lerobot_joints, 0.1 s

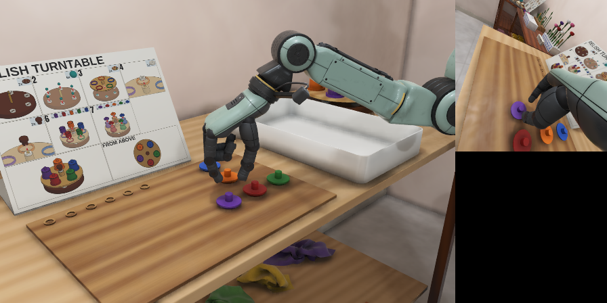R joints -52 19 97 1 -80 -2, 439 500 875, 0 -1 -100, 58 81 -1, 15, tips 20 32 149, 20 79 150, 8 52 89, -13 49 80. Torso joints 645. Base. Camera -123 1044 1245, 67 -64 -38, -69 -72 -1
{"j1.pos": -52.1, "j2.pos": 19.5, "j3.pos": 96.8, "j4.pos": 1.4, "j5.pos": -79.8, "j6.pos": -2.2, "grip.pos": 13, "thumb_x.pos": 19.7, "thumb_y.pos": 32.1, "thumb_z.pos": 149.0, "index_x.pos": 20.3, "index_y.pos": 79.4, "index_z.pos": 150.0, "middle_x.pos": 8.0, "middle_y.pos": 52.2, "middle_z.pos": 89.4, "ring_x.pos": -13.4, "ring_y.pos": 48.7, "ring_z.pos": 79.5, "t1.pos": 645.1, "forward.pos": 0.0, "left.pos": 0.0, "turn_left.pos": 0.0}

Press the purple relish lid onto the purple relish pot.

{"j1.pos": -52.3, "j2.pos": 19.7, "j3.pos": 96.1, "j4.pos": 1.7, "j5.pos": -78.8, "j6.pos": -2.3, "grip.pos": 13, "thumb_x.pos": 19.8, "thumb_y.pos": 32.0, "thumb_z.pos": 149.0, "index_x.pos": 20.7, "index_y.pos": 80.2, "index_z.pos": 150.3, "middle_x.pos": 7.9, "middle_y.pos": 52.3, "middle_z.pos": 89.9, "ring_x.pos": -13.4, "ring_y.pos": 48.7, "ring_z.pos": 79.9, "t1.pos": 645.1, "forward.pos": 0.0, "left.pos": 0.0, "turn_left.pos": 0.0}
